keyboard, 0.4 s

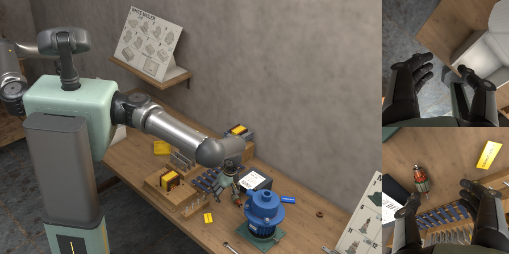R 170 1288 1307, -6 99 13, -93 -1 -36, 82, tips 0 -63 149, 23 37 147, 0 37 146, -23 37 147. L -630 1190 1896, 2 100 6, 99 -2 -10, 50, tips 0 35 145, 23 -32 146, 0 -33 147, -23 -33 147. Base. Camera 2160, 1 58 81, 100 -2 0

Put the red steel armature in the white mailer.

R> d6 f17 w4 z12 thumb 0 -9 -2
